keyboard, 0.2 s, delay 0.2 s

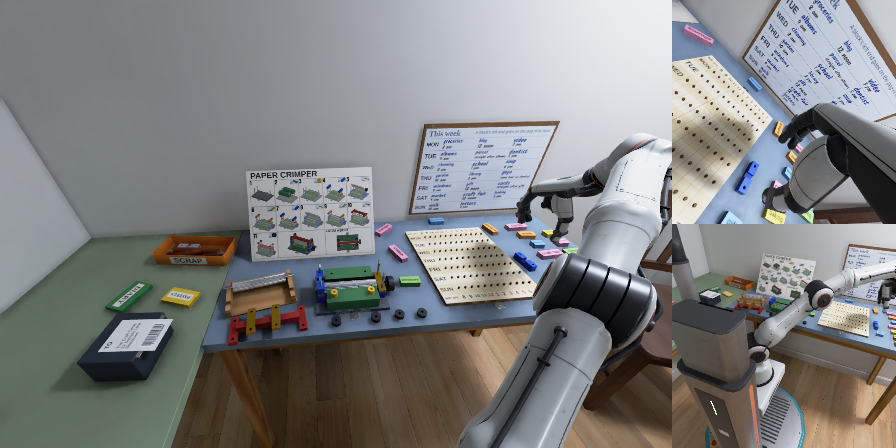R 617 429 650, 16 99 4, -20 -1 98, 84, tips 21 13 177, 34 119 178, 9 119 178, -14 57 93, -30 56 84. Base. Camera 578, 0 54 84, 100 0 0

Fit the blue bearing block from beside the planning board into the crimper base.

> d2 f28 s2
